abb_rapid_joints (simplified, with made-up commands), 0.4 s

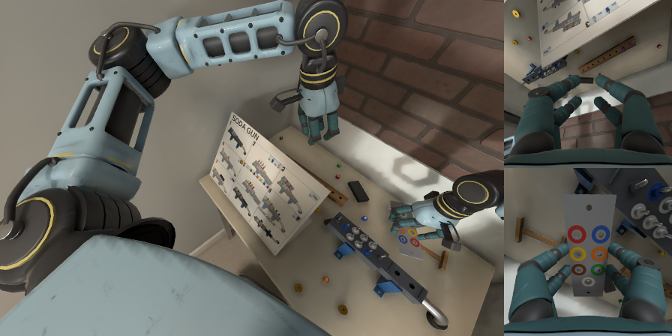R joints 99 50 -119 95 94 -68 -63, 497 -264 980, 0 0 -100, -25 97 0, 50, tips 19 -32 131, 19 34 131, -19 34 131, -19 -33 131. L joints 106 37 -85 103 -79 86 108, 475 68 1211, 17 -21 -96, 77 64 0, 19, tips 19 18 131, 19 -18 131, -19 -17 131, -19 17 131. Torso joints 806. Base. Camera 119 37 1498, 52 31 -80, 50 -86 0
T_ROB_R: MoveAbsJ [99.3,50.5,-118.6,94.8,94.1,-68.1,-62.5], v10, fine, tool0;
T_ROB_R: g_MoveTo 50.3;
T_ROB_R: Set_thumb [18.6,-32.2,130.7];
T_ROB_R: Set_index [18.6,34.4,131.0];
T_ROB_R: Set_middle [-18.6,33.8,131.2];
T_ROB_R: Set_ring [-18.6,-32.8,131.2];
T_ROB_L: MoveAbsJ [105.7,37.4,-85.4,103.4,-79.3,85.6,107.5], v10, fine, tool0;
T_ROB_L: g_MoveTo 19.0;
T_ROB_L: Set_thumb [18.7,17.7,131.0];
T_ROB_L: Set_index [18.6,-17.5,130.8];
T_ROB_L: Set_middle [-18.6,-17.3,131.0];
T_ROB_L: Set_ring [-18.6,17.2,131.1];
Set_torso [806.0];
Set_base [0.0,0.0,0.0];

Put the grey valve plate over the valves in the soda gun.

T_ROB_R: MoveAbsJ [101.1,46.8,-117.3,100.8,93.9,-69.7,-91.3], v150, fine, tool0;
T_ROB_R: g_MoveTo 35.6;
T_ROB_R: Set_thumb [18.6,-18.5,128.0];
T_ROB_R: Set_index [18.6,13.7,126.3];
T_ROB_R: Set_middle [-18.6,13.1,126.6];
T_ROB_R: Set_ring [-18.6,-13.3,126.6];
T_ROB_L: MoveAbsJ [106.0,37.3,-85.1,103.1,-79.0,86.0,107.4], v10, fine, tool0;
T_ROB_L: g_MoveTo 19.4;
T_ROB_L: Set_thumb [18.7,17.8,131.1];
T_ROB_L: Set_index [18.6,-17.9,131.0];
T_ROB_L: Set_middle [-18.6,-17.2,131.4];
T_ROB_L: Set_ring [-18.6,17.5,131.2];
Set_torso [802.5];
